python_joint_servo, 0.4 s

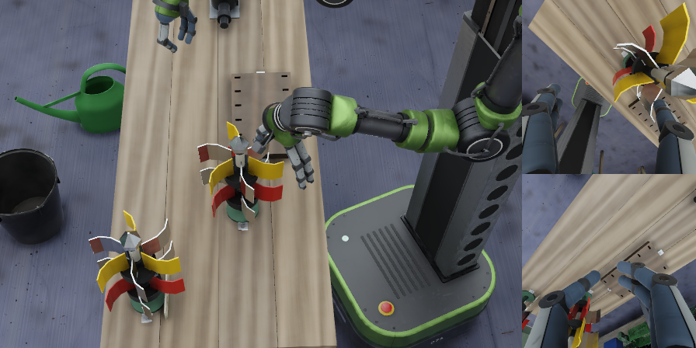R joints 29 14 93 35 -87 127, 543 -401 267, -4 6 -100, -86 -50 0, 23, tips 0 -21 145, 12 20 147, -12 20 147. L joints -20 2 109 30 -84 134, 467 21 272, 0 0 -100, 33 -94 0, 126, tips 0 74 146, 12 -74 147, -12 -74 147. Torso joints 840. Base. Camera 873 844 1543, -23 -52 -82, -91 41 -1
right.servo_j([0.510, 0.245, 1.619, 0.618, -1.521, 2.208])
right.gripper.move(0.023)
right.move_thumb(0.000, -0.021, 0.145)
right.move_index(0.012, 0.020, 0.147)
right.move_middle(-0.012, 0.020, 0.147)
left.servo_j([-0.352, 0.034, 1.902, 0.522, -1.458, 2.331])
left.gripper.move(0.126)
left.move_thumb(0.000, 0.074, 0.146)
left.move_index(0.012, -0.074, 0.147)
left.move_middle(-0.012, -0.074, 0.147)
torso.move(0.840)
base.move(0.000, 0.000, 0.000)

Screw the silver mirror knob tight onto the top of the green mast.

right.servo_j([0.509, 0.247, 1.617, 0.618, -1.520, 2.208])
right.gripper.move(0.024)
right.move_index(0.012, 0.020, 0.146)
right.move_middle(-0.012, 0.021, 0.147)
left.servo_j([-0.491, 0.112, 1.812, 0.347, -1.317, 2.619])
left.move_thumb(0.000, 0.075, 0.146)
base.move(0.000, 0.000, 0.001)
